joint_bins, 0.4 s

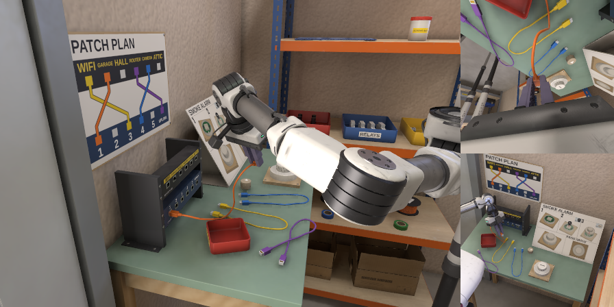R joints -62 97 76 104 -126 -91 66, 676 -11 1086, -18 -42 -89, 93 -38 0, 12. Torso joints 669. Camera 476 733 1407, 32 -87 -37, -94 -35 0

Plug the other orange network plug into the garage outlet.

107 145 122 125 129 153 63 1 128
